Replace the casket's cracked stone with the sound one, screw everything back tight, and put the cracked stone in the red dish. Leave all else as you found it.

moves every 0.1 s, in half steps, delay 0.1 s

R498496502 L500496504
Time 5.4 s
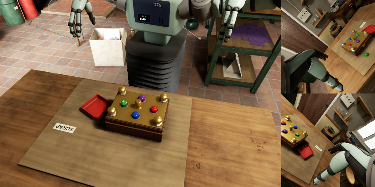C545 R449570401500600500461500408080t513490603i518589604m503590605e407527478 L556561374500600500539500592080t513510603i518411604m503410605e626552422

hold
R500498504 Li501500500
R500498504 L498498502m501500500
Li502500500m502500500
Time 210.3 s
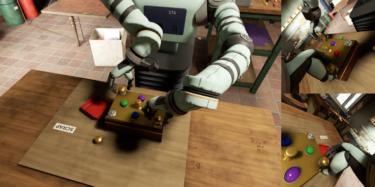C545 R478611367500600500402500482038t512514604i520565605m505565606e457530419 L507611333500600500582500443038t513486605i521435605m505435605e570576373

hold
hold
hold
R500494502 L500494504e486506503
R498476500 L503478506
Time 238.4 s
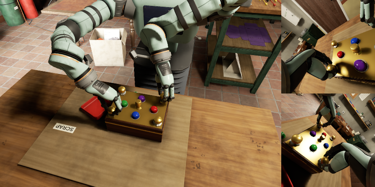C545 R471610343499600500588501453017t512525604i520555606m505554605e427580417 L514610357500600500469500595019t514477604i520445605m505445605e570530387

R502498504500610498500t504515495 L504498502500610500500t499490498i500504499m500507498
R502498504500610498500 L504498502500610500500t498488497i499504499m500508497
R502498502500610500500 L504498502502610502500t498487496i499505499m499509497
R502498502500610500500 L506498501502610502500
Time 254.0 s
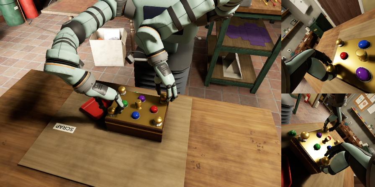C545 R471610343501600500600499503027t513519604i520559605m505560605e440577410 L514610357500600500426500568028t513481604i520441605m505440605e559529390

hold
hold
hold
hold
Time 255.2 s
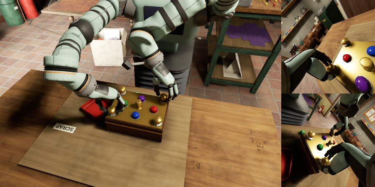C545 R471610343500600500599500511027t513520604i520559605m505559605e442577409 L514610357500600500421500561027t513481604i520441606m505441605e557530391

Rt500504500i500496500m500495500 Lt500496500i500504500m500505500
Rt500499500i501500500m500499500 L502496502500502500500t500498499i500502499m500501499
R500498504500504500500t500506499i500498500m500497499 L502496502500504500500t500492498i499505498m500504498
R500498504500518500500t501512497i499495499m500495498 L500498502500516500500t501486496i499507498m500506497
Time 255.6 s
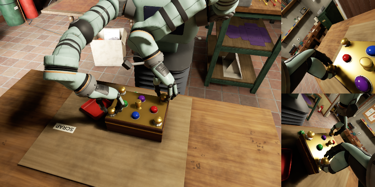C545 R471610343500600500599500510020t513522604i520556605m505555606e442577409 L514610357500600500422500562020t513478605i520446606m505444606e557530390

R500498504500536500500t501516495i499493498m500493497 L500498502500536500500t501484496i499508498m500507498
R500498504498566500500 L502496504500566502500m500507498
R500498504498594500500t502515496i499492498m500491497 L502498504500594502500t500487496m500506498
R502498504500608498500e423496552 L504498502500608500500t500486495m500507497
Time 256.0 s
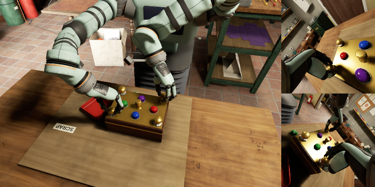C545 R471610343499600500598501481017t512525604i520555605m506555605e432580414 L514610357500600500442500582017t514475604i520447605m505445605e565530388

R502498504500610498500m499491497 L504498502500610500500
R502498504498610498500 L504498502500610502500e614554475
R502498504498610500500 L504498502500610502500
R502498504500610500500 L504498502500610502500
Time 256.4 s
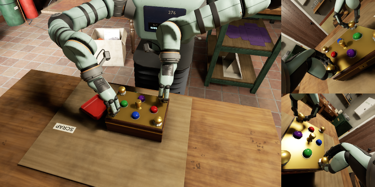C545 R471610343499600500553501415017t512525604i520555605m505554605e419575423 L514610357500600500521499598017t514476604i520447605m505445605e588538381

R502498504500610498500 L504498500502610500500
R502498502498608500500 L504498500500608500500
R502498502500608500500 L502498500500606502500e535572489
R502498502500608500500t504514495i498491497 L502498498502606502500
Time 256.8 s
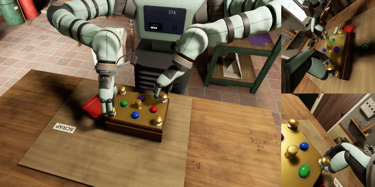C545 R471610343500600500474500403017t512525604i520555605m505555605e424565420 L514610357502600500586499551017t514475604i520447605m505445604e605549381

R502498502500610502500 L502498498502610502500
R500498502500612502500 L500498500502610502500
R500498502500606502500 L500498500502606502500
R502496502500568502500 L498498500502570502500t498486496m500507498
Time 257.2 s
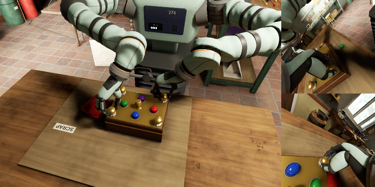C545 R471610343501600500412501453017t514525604i520555605m505554605e443556411 L514610357501600500596499473017t515475604i521447605m505445604e603564376

R502496502500526502500 L498498500500528502500
L498496502
hold
R500496502t501512497i499493498m500494498 Lt497489497i499506498m500505498
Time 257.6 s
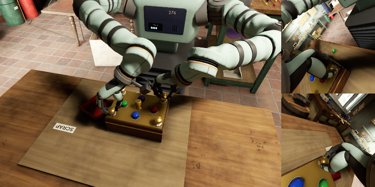C545 R471610343500600500402500482017t514525604i520555605m505554605e452555408 L514610357500600500583500444017t515475604i521447605m505445605e597568374

R500496502500496500500t500505499i500497499m500498499 L498498502502496500500t499496499i499502499m500502499
R500496502500492500500t500499500i500501500m500501500 L498498502502490500500t500501500i500499500m500499500
R500496502500482500500t500499500i500501500m500501500 L498498502500482500500i500498500
R500498502500470500500t500498500i500502500m500502500 L498498502500470500500t500502500i500498500m500498500
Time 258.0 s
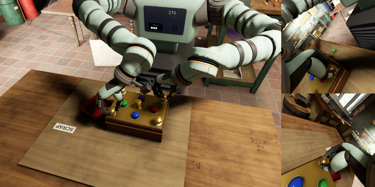C545 R471610343500600500402500479019t513524604i520556605m505555605e451555409 L514610357500600500585500447019t515476604i521446605m505444605e598568374

R500498504500440500500t500498500i500502500m500502500 L498498502500438498500t500502500i500498500m500498500e535476513
R498498504500408500500t500497500i500503500m500502500 L500496502500406498500t500502500i500497500m500497500
R498496504500396500500t500498500i500501500 L500496504500396500500
R498496504500396498500t500499500 L498496504500396502500m500499500
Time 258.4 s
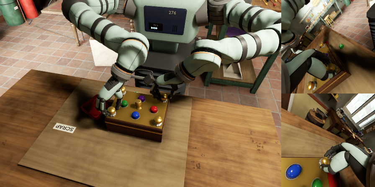C545 R472611343500600500421500439024t513521604i520558605m505558606e439558412 L514611357501600500599499490024t515479604i521443605m505442605e605562377

R498498502500394498500 L498496502500396500500i500498500
R496498502500394500500 L498496502500396500500t499501500
R498498502500394500500m500500499 L498496500498392500500i499499500
R498498500500392498500 L498496500498390500500e418446500
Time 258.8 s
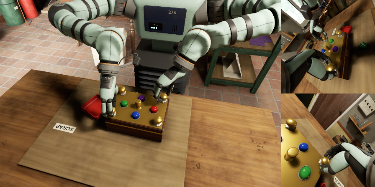C545 R472610344499600500489500401025t513520604i520559605m505558606e422568421 L514611357501600501578499563026t514480604i521441605m505441605e604549380

R498498500500390498500 L498496500498390500500t499501500
R498498500500392498500m500501500 L498496500498390498500
R500500500502392498500t500499500 L500496500500388498500
R502500502502390500500i500501500m501501500 L500496500500388498500
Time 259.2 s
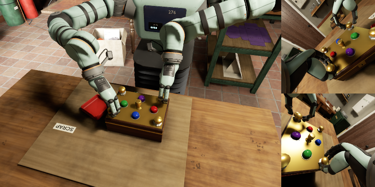C545 R471610343499600500565501424025t513520604i520559605m505558605e419576423 L514611357499600501507499600027t513480604i520440605m505441605e585537382

R502496502500392500500 L500496500500392496500
R504496502498396500500t499499500 L500496502500396496500
R504496504498420500500 L500496504500422498500
R504496504500462502500 L500496504500464500500
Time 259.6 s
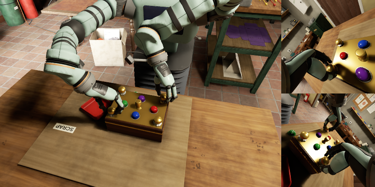C545 R471610343501600500600499494027t513520604i520560605m505559605e436578412 L514611356500600500432500573027t513481604i520440605m505441605e561530389

hold
hold
hold
L500498504500500500500
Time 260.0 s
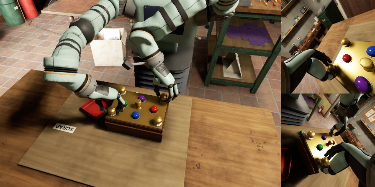C545 R471610343500600500599500511027t513519604i520560605m505559605e443576409 L514610357500600500421500561027t513481604i520440605m505441605e557530390

Rt500502500i500497500m500498500 Lt499498500i500503500m500502500
Rt500504500i500495500m500496500 Lt499496500i500505500m500504500
Lt500496500i500505500m500504500
R503496506500502500500t500504500i500495500m500496500 L502496502500502500500t500496500i500505500m500504500
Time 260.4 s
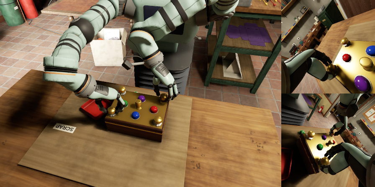C545 R471610343500600500599500511024t513521604i520558605m505558605e443576409 L514610357500600500421500561024t513479604i520443605m505442605e557530390

Rt500503500i500500499m500496500e506510497 Lt500496500i500501500m500499500
R500498504i500498500m500499500 L500498502500502500500t501495499i500503499m500502499
R500498504500504500500t501509498i499496499m500497499 L500498502500504500500t501489497i499505498m500505498
R500498504498518500500t501510497i499494499m500497498 L502496502500516500500t501485495i499508497m500508497
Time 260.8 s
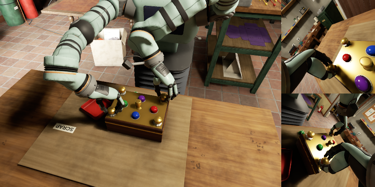C545 R471610343500600500599500510020t512522604i520556605m505555605e443577409 L514610357500600500422500562020t513477605i520445606m505443605e558530390

R500498504498536500500m500496498 L502498502498534500500
R500496504500566500500t502511497i499492498m500494498 L502498502500566500500t501485495i499508498m500508497
R500498504500594500500t502513497m499493498 L502498502500596500500
R502498504500608500500t502514496i499491497m499492497 L502498502500608502500
